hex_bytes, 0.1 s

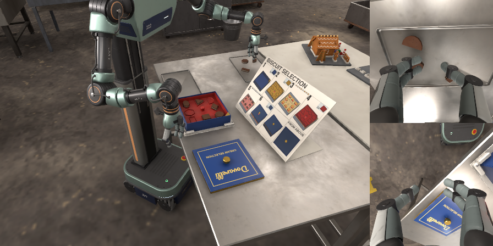R -72 719 740, 0 100 0, 51 0 86, 50, tips 0 -34 145, 12 33 146, -12 33 146. L 414 756 1535, 0 100 0, 11 0 -99, 37, tips 0 28 145, 12 -27 146, -12 -27 147. Base. Camera 822, -2 65 76, 100 4 0

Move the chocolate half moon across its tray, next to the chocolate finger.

8008008008008008009BA8008008008008008008008008008387CC8048017FD674B4C800800800800800800800800800800800800
